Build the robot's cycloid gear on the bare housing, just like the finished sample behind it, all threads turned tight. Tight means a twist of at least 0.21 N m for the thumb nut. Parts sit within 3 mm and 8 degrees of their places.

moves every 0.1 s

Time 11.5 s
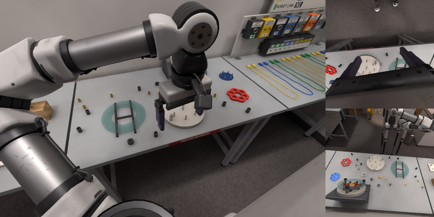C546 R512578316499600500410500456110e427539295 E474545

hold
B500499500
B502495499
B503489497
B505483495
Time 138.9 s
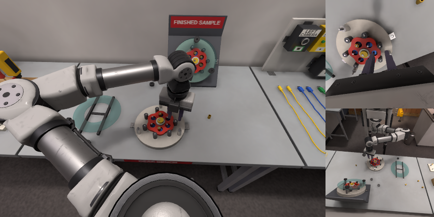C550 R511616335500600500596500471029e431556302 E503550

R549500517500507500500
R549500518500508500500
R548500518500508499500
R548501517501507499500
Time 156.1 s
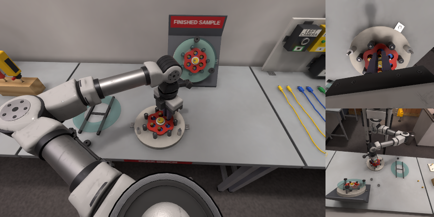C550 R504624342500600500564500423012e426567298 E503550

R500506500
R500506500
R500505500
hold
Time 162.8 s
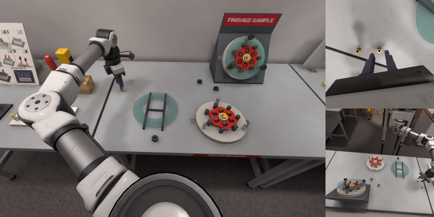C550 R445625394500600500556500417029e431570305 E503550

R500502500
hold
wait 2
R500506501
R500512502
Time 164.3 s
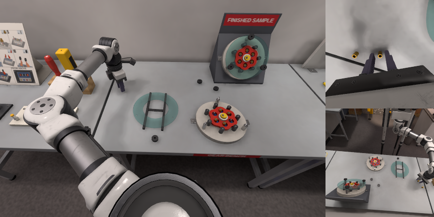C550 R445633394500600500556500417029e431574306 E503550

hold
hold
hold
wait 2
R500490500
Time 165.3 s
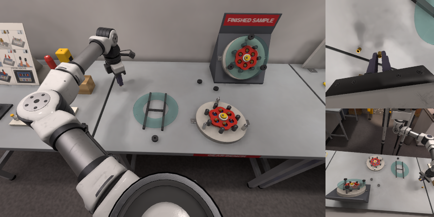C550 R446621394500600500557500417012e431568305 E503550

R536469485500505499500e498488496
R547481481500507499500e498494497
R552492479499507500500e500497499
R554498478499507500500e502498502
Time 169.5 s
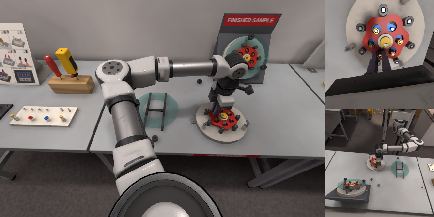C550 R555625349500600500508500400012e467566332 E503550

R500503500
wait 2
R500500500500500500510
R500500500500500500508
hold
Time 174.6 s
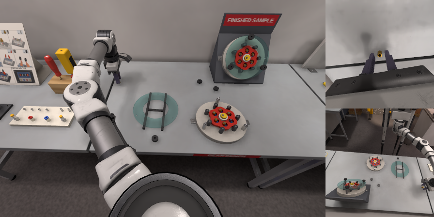C550 R438632411500600500508500400029e447574321 E503550

hold
hold
R500500500500500500471
hold
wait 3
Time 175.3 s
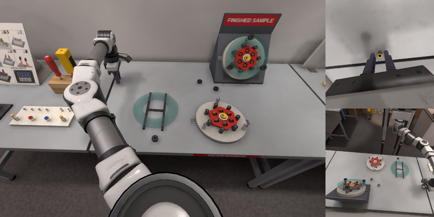C550 R438632411500600500508500400018e447574321 E503550

hold
hold
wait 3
R500491500
R501481500
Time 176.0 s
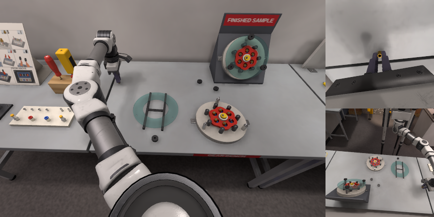C550 R438632411500600500508500400012e447574321 E503550

R503468499
R508463496
R520462489500502500500
R533468482500504500500
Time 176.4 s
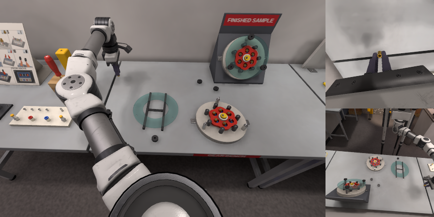C550 R442618409500600500507500400012e445567319 E503550

R542480477500505499500e480495482
R547492474499505499500e484500486
R550500473499506499500
R551500473499506500500
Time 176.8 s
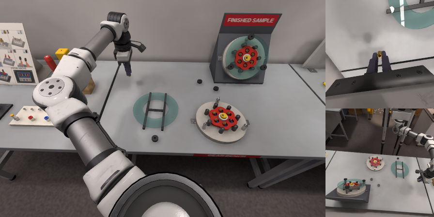C550 R460612399500600500499500400012e438565312 E503550

R550500473499505500500
R550500473499505499500
R550501473500505499500
R551500473500506499500
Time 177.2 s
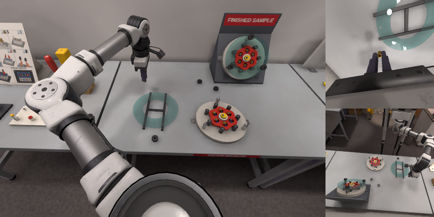C550 R478612389500600500493500400012e436564311 E503550

R551500473500506500500
R551500473499505500500
R550500473499505500500
R550500473499505499500
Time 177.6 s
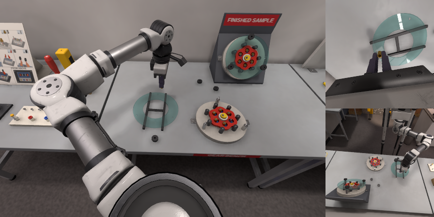C550 R501612377499600500485500401012e439563313 E503550

R550500473500505499500
R550500473500505499500
R549500473500506500500e519501516
R550500473500506500500
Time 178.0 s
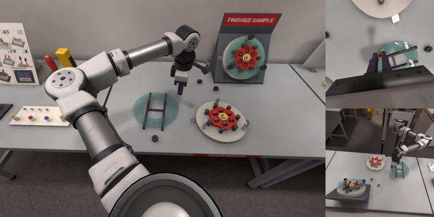C550 R521612366500600500477500403012e445563319 E503550

R550500473500505500500
R550500473499505500500
R549500473499505499500
R550500473500506499500
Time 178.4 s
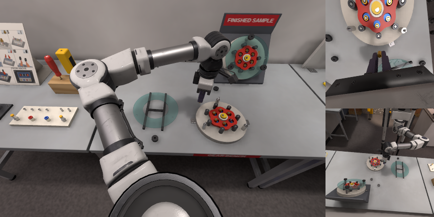C550 R541613355500600500470499405012e457562326 E503550

R550500474500505500500
R549500474500505500500
R546504475500505500500
R541508477500506499500
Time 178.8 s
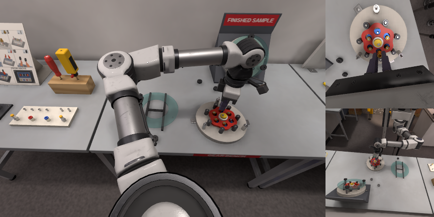C550 R561613345499600500463500407012e473560333 E503550

R531514483500505499500
R520518489500505500500
R509516495
R504510498
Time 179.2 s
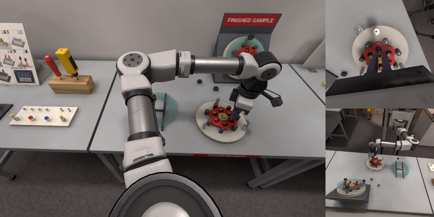C550 R571619339499600500457500410012e481562336 E503550

R501504500500500499500
hold
hold
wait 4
R499500500
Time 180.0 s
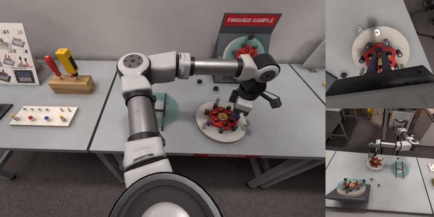C550 R571620339500600500457500410012e481563336 E503550

R499501501
R499502502
R499505501
R499506500
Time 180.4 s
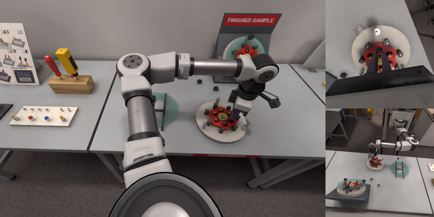C550 R570621340500600500457500410012e481564336 E503550

R500506500
R500506500
R500506500
R500506500
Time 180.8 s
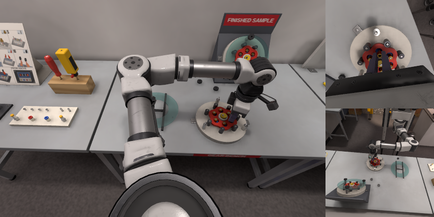C550 R570624340500600500457500410012e481565336 E503550

R500506500
R500506500
R500505500
hold
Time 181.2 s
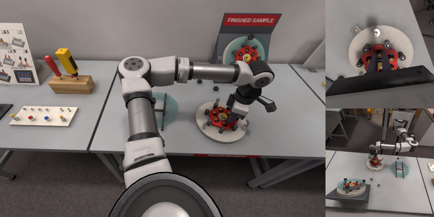C550 R570626340500600500457500410012e481566336 E503550

hold
R500501500500500500510
R500501500500500500508
hold
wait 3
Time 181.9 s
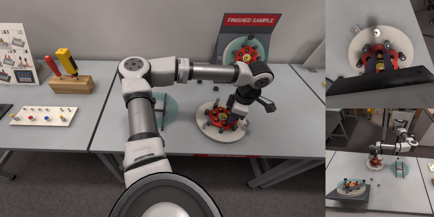C550 R570626340500600500457500410020e481566336 E503550

R500499500
R499492501
R496483502
R487476507
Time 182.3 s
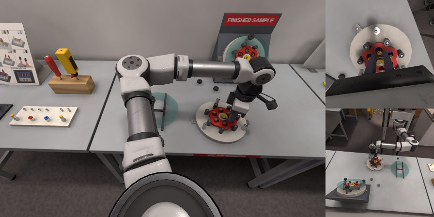C550 R569622340500600500457500410020e480565336 E503550

R477475512500500500540e479491493
R465482519500498500540e469497490
R457490524500495500540
R452496526500494500540
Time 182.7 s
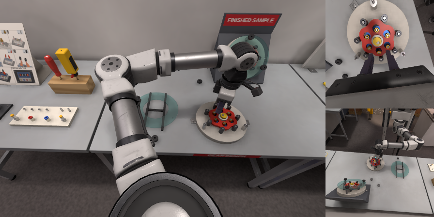C550 R555615348500600500461500408042e468562332 E503550

R451499526500494500527
R451500527500494501500
R451501527500493501500
R451501527500493500500
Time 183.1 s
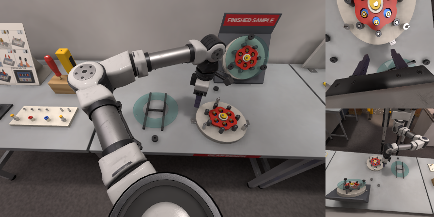C550 R535615359500600500469500405062e454563325 E503550

R450500526500493500500
R450500526500494500500
R451500526500494501500
R451501527500494501500
